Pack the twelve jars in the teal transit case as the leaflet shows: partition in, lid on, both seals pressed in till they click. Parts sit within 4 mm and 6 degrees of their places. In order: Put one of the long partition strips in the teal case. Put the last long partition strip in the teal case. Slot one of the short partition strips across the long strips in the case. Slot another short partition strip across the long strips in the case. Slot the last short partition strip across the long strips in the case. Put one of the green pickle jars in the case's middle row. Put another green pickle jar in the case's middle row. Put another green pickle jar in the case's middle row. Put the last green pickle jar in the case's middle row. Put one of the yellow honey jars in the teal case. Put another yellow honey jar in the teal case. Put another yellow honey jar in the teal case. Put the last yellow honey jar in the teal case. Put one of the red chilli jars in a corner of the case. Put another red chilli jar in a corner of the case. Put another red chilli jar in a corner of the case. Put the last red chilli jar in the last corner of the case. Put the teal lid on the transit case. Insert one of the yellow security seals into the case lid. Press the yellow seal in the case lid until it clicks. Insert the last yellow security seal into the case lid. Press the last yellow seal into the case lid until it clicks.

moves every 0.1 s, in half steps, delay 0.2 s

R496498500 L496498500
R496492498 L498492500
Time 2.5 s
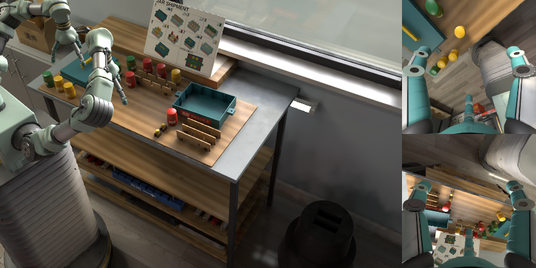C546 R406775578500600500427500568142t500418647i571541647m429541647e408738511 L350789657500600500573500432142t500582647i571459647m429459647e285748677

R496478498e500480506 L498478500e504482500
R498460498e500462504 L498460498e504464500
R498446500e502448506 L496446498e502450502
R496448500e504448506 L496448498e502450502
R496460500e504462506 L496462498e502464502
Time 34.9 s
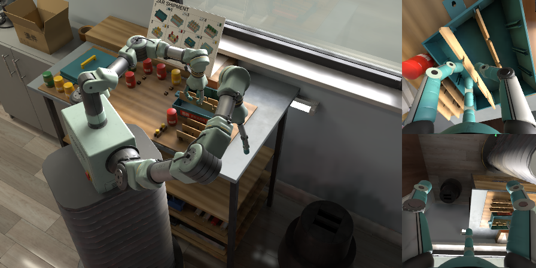C546 R519765508500600500448500585142t500418647i571541647m429541647e492729446 L483839642491599506547499588026t500521647i518489646m482489646e420779659

L473494514
hold
L496498500
hold
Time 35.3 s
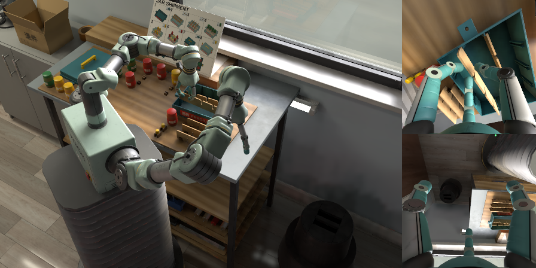C546 R519765508500600500448500585142t500418647i571541647m429541647e492729446 L476838645491599506547499588026t500521647i518489646m482489646e414779661

hold
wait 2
L496500500t500495500i496503500m504503500
hold
L498502500498502498500t500495500i496503500m504503500
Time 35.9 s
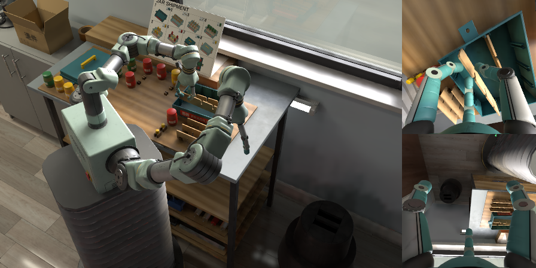C546 R519765508500600500448500585142t500418647i571541647m429541647e492729446 L476838645490599506547499588025t500520647i518489646m482489647e414779661

L498500498t500495500i496502500m504503500
Lt500495500i496502500m504503500
L498496498500500500500t500495500i496502500m505503500
Lt500495500i496503500m505502500
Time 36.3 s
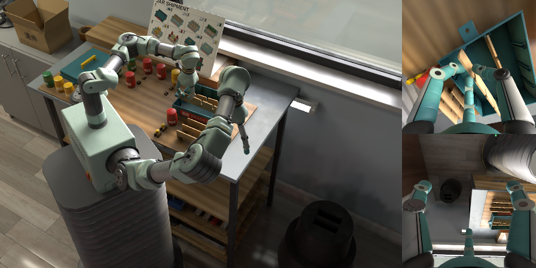C546 R519765508500600500448500585142t500418647i571541647m429541647e492729446 L476838645491599506548499588012t500513647i513493647m487493647e413779662

Lt500500499i495503500m501500500
Lt500501499i495503499
L496500500i494504499
L496504500500500498500t500492497i492505495m508506495
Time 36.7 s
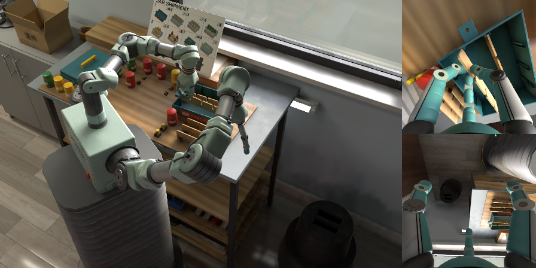C546 R519765508500600500448500585142t500418647i571541647m429541647e492729446 L476838645491599506548499588007t500512647i509494648m490494647e413779662

L496508500498500494500t500481490i480512485m522513485
L496512500496500492500t500473483i471518473m531518474
L494516502496500492500t500472481i469519469m531519471
L494520502494500492500
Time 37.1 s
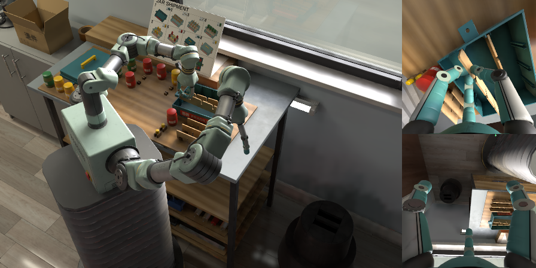C546 R519765508500600500448500585142t500418647i571541647m429541647e492729446 L476839645493600505548499588000t500510646i505496646m494495645e412780662

L492524502494500492500i470519470
L494516502494500492500
L494512500496500492500
hold
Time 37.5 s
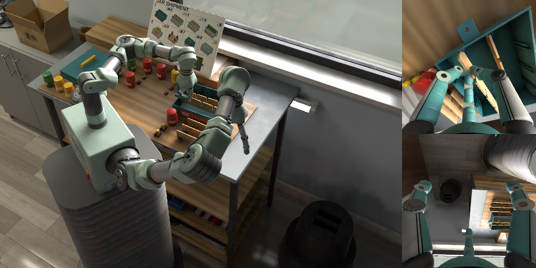C546 R519765508500600500448500585142t500418647i571541647m429541647e492729446 L476842646497600502548500588000t500509646i504496645m494496645e409784664

hold
L498498500
hold
hold
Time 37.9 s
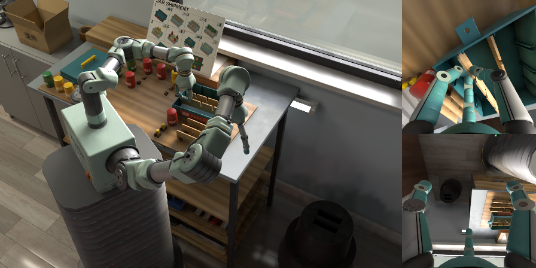C546 R519765508500600500448500585142t500418647i571541647m429541647e492729446 L475844646500600500548500588000t500509646i504496645m494496645e407785664

L496506500
L496512500
L496520500
L496520500
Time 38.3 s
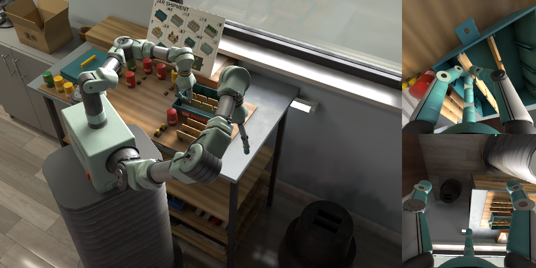C546 R519765508500600500448500585142t500418647i571541647m429541647e492729446 L475845646500600500548500588000t500509646i504496645m494496645e407786664

L496518500500500498500
L498514500500500496500
L498508500
hold
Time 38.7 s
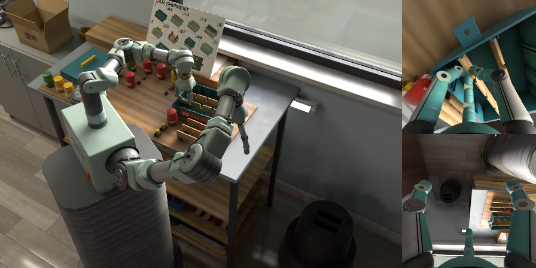C546 R519765508500600500448500585142t500418647i571541647m429541647e492729446 L475849646501600500548500588000t500509646i504496645m494496645e406788665

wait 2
Lt500486492i483511487m517511488
L498496498t500501500i499500500m501500500
Lt500501500i501499500m499499500
L500498498t500502500i502499500m498499500
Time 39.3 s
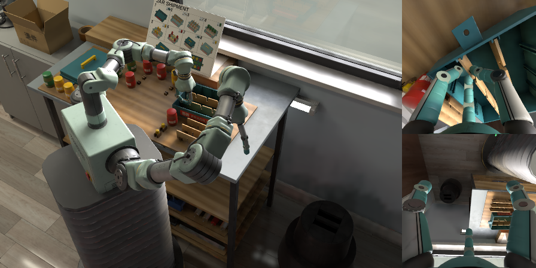C546 R519765508500600500448500585142t500418647i571541647m429541647e492729446 L475849646502600500548499588000t500510646i505495646m494495645e406789665

L504498496t500503499i503499499m497499499
L508494496t500508500i509496500m493497500
L506480496t500509500i511495500m491496501
L502466496t500505501i509496501
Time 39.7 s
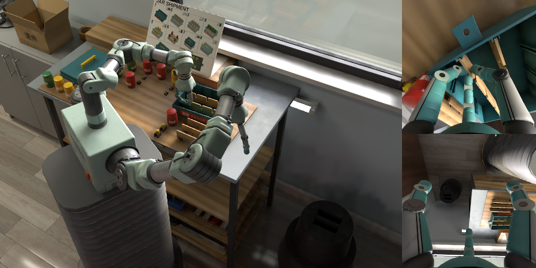C546 R519765508500600500448500585142t500418647i571541647m429541647e492729446 L476849646501600500548499588010t500515646i509493646m490493645e407789664

L500454492m495498501
L499452482
L503458452500502500500i501500500
L507470415
